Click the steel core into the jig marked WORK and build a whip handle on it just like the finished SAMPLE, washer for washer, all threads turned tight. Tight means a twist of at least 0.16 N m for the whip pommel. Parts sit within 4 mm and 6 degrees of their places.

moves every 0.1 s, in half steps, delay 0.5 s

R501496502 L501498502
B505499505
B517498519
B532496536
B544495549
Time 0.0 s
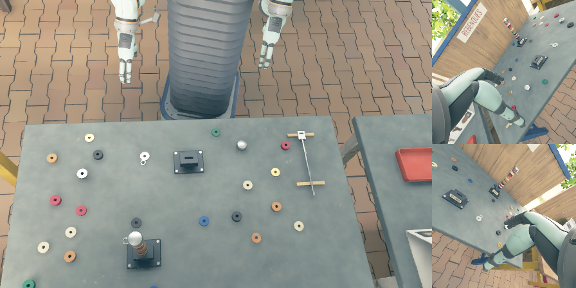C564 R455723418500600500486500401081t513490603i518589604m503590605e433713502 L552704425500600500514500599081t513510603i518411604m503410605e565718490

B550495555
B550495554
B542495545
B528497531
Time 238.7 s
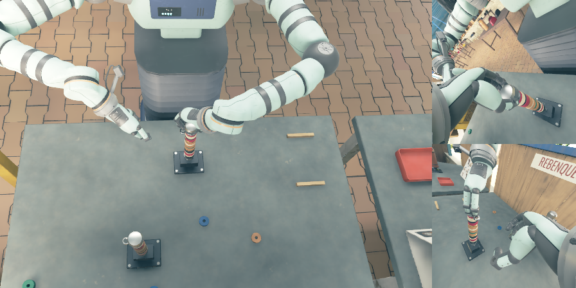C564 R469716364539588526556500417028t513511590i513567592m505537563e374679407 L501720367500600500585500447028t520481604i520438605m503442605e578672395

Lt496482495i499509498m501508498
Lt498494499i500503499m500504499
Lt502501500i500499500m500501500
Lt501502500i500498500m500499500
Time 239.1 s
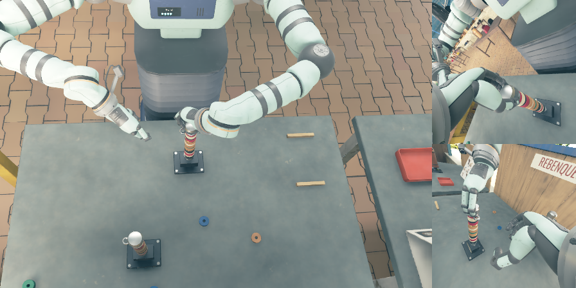C564 R470716365539588526556500417028t513511590i513567592m505537563e374679407 L501720368499600500581501441029t518481604i520439605m504440605e577673395

Lt500502500i499498500m500498500
L501498502500502500500t499502500i499497500m500498500
Lt498507500i500494500m500494500
Lt496511500i500490500m501489500
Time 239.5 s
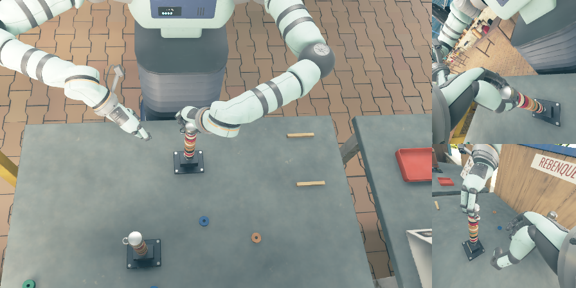C564 R470716364539588526556500417028t513511590i513567592m505537563e374679407 L501720368500600500580501441031t520482604i520438605m504439605e577673395

L502496504t495510500i500492500m501491500
Lt495506500
Li500499500
hold
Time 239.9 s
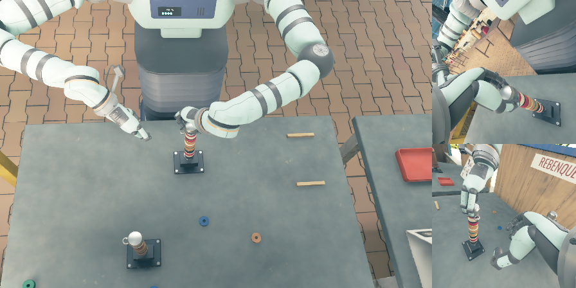C564 R470716364539588526556500417028t513511590i513567592m505537563e374679407 L501720368500600501580501440040t519486605i520434605m504435605e576673395

L501494502t499500500
L501478502
L502458504
L502444504
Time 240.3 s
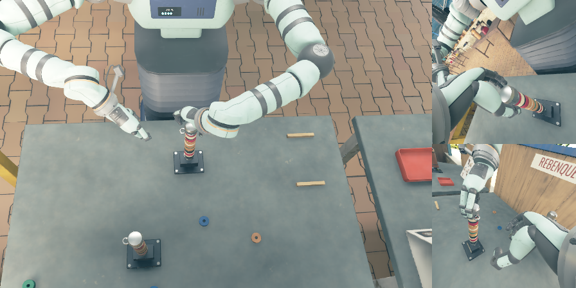C564 R470716364539588526556500417028t513511590i513567592m505537563e374679407 L501720368500600500580501440054t514494605i520427605m505428605e576673395

L502442504500498500500e498486501
L501462502500488500500e503498501
L503488501500476500500
L504498503500456500500
L504498503500436500500
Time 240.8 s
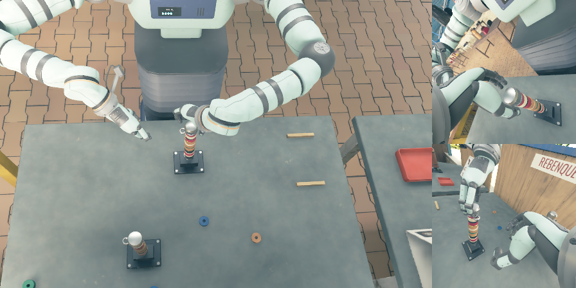C564 R470716364539588526556500417028t513511590i513567592m505537563e374679407 L501714368500600500580500440054t513494605i520427605m505428605e576669395

L504498503500426500500
L502496504500420500500
L502496504499422503500e531454527
L499496503499430503500
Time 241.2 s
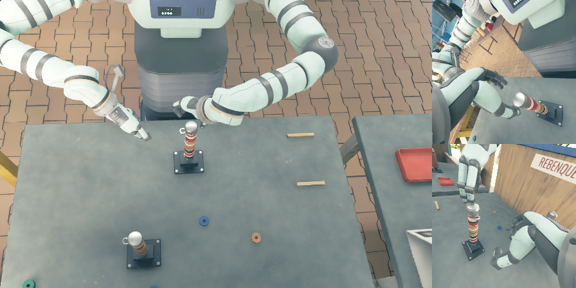C564 R469716364539588526556500417028t513511590i513567592m505537563e374679407 L501708368500600500587500451054t513494605i520427605m505428605e580668397

L499496503498446501500
L504496503500460500500
L515496499500472500500
L530496496500478500500
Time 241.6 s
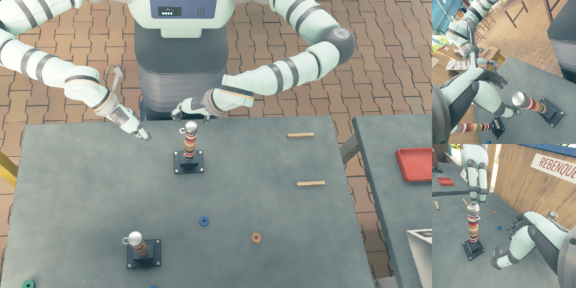C564 R470716364539588526556500417028t513511590i513567592m505537563e374679407 L501708368501600501600499506054t513494605i520427605m505428605e589660403

L545494491500474500500
L555492490500468500500
L560490490500466500500
L561490488500466500500
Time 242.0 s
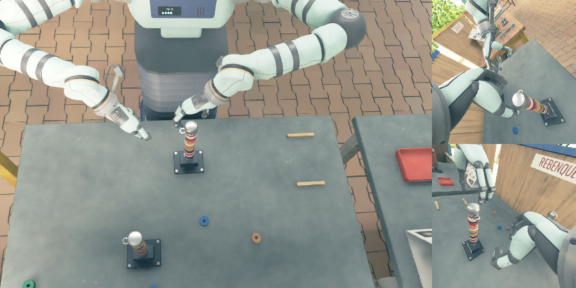C564 R470716364539588526556500417028t513511590i513567592m505537563e374679407 L502707368500600500590500543054t513494605i520427605m505428605e591653406

L561492488500464500500
L561492488499464498500
L561492488499464498500
L561492488502464499500
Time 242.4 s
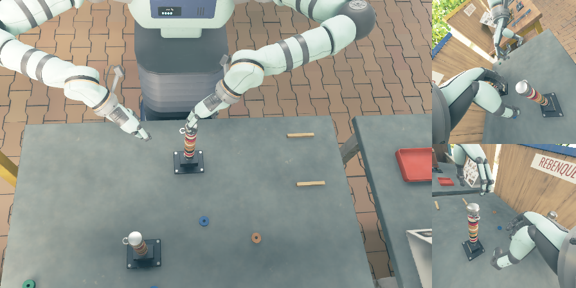C564 R470716364539588526556500417028t513511590i513567592m505537563e374679407 L512707365499600500579500561054t513494605i520427605m505428605e597650412

L557492489502466499500
L551492490499470498500
L539494494499478498500e505488515
L527494496500484500500e503492510
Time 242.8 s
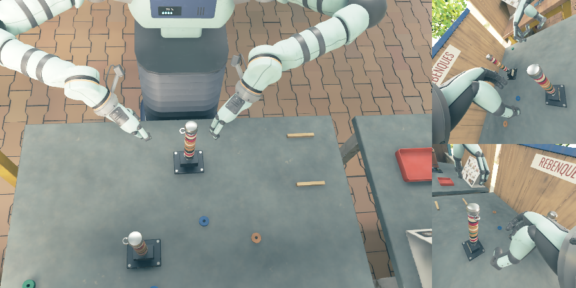C564 R470716364539588526556500417028t513511590i513567592m505537563e374679407 L525705362499600500560501580054t513494605i520427605m505428605e603648419

L513494498
hold
L501498502
hold
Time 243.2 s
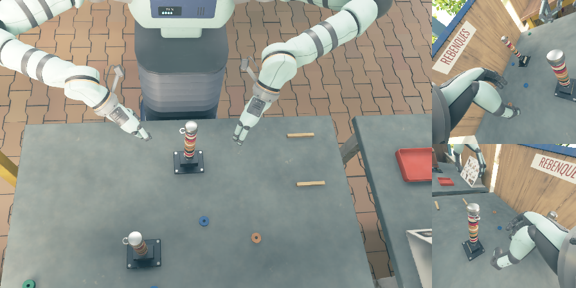C564 R470716364539588526556500417028t513511590i513567592m505537563e374679407 L537704360499600500539500592054t513494605i520427605m505428605e606646424

hold
hold
L499498503
hold
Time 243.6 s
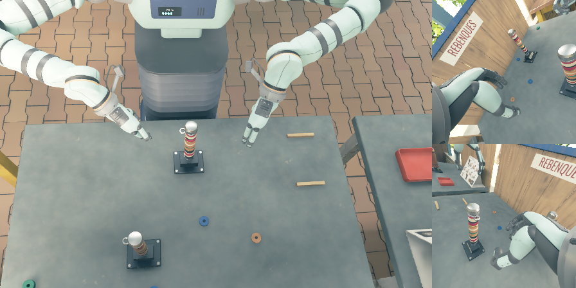C564 R470716364539588526556500417028t513511590i513567592m505537563e374679407 L540704359499600500534500594054t513494605i520427605m505428605e607646425

hold
hold
L499496503
hold
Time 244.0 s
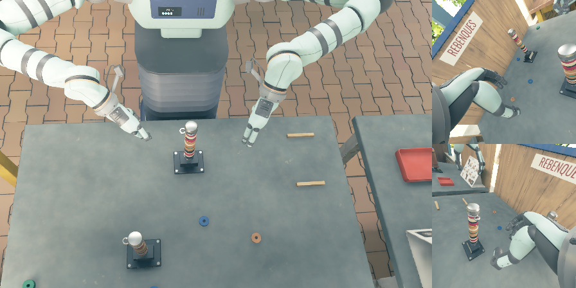C564 R470716364539588526556500417028t513511590i513567592m505537563e374679407 L540704359499600500534500594054t513494605i520427605m505428605e607646425

hold
hold
hold
hold
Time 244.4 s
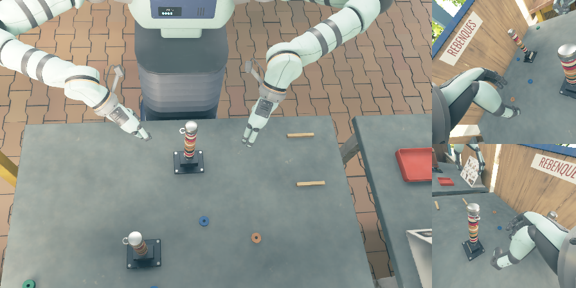C564 R470716364539588526556500417028t513511590i513567592m505537563e374679407 L540704359499600500534500594054t513494605i520427605m505428605e607646425

done
